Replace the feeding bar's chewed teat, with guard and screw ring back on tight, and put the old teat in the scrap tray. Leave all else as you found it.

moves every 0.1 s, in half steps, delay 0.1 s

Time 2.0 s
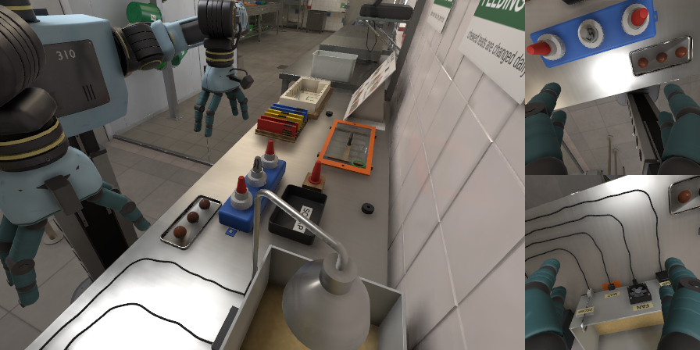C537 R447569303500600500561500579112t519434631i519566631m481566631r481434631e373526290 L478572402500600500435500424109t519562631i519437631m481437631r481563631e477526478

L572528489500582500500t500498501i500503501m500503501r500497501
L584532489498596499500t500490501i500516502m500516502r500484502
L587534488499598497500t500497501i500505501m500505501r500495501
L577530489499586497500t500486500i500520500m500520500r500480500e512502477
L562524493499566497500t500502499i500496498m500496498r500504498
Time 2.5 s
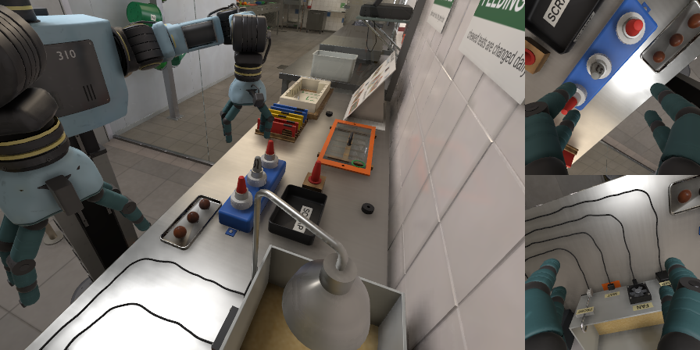C537 R447569303500600500561500579112t519434631i519566631m481566631r481434631e373526290 L495578399499600500403499475081t519550632i519452633m481452633r481548633e479528475

L538514497499540497500t500496499i500506499m500506499r500494499
Lt500506498i500490498m500490498r500510498
Lt500504499
Lr500507499
L497498501500500500500
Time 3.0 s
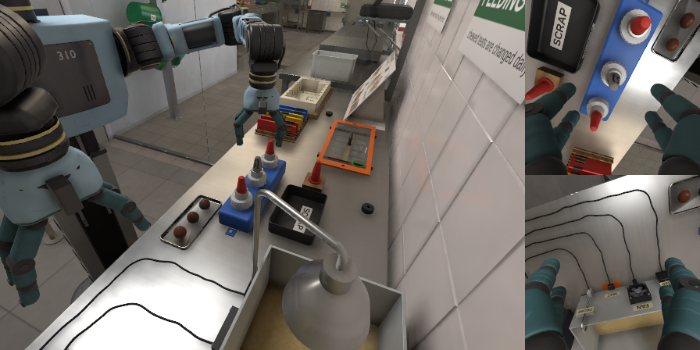C537 R447569303500600500561500579112t519434631i519566631m481566631r481434631e372526290 L501581399500600500400500499084t519551631i519450631m481450631r481550631e480528472

hold
hold
L497508501500524500500t500488500i500513500m500513500r500488500
L497516501500550500500
L496524503500588500500t500488500i500512500m500512500r500488500
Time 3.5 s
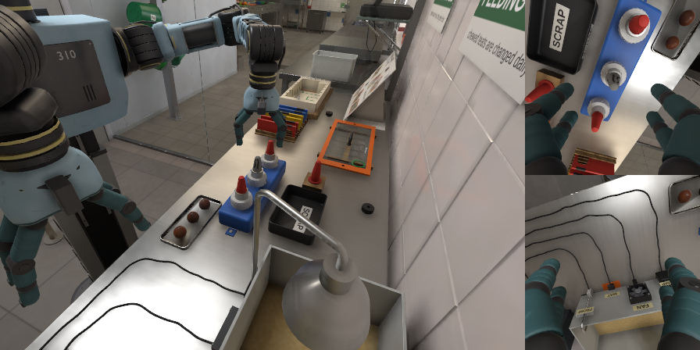C537 R447569303500600500561500579112t519434631i519566631m481566631r481434631e373526290 L501582399500600500400500506078t519546631i519453631m481453631r481547631e480528472

L496526503500614500500i500510500m500510500r500490500
L496528503500634500500i500503500m500503500r500497500e502508501
L497530501498640499500t500493499i500511499m500511499r500490499e502504496
L497534501498642499500t500499500i500499500m500499500r500501500
L497540501500642500500t500501500
